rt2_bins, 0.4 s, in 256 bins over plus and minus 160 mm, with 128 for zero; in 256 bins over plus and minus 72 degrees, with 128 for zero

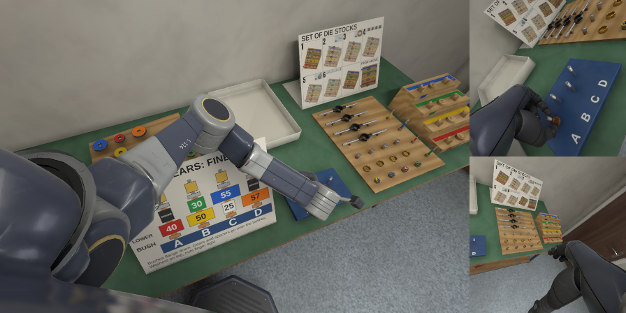R 432 -402 451, 0 0 -100, 100 0 0, 96, tips 15 -12 123, 21 106 124, 4 106 125, -13 107 122, -28 104 102. L 479 -49 52, 0 0 -100, -97 -25 0, 8, tips 15 -30 124, 15 -64 126, 7 -43 69, -10 -40 62, -22 -39 55. Base. Head 24 56. Camera 99 26 738, 52 23 -83, 40 -92 0

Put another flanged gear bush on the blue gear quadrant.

0 128 128 128 128 128 128 0 128 128 128 128 128 128 128 128 128 128 128 128 128 128 128 150 135 181 128 128 124 234 128 128 128 128 128 128 128 127 130 128 128 130 128 128 129 128 128 128 128 128
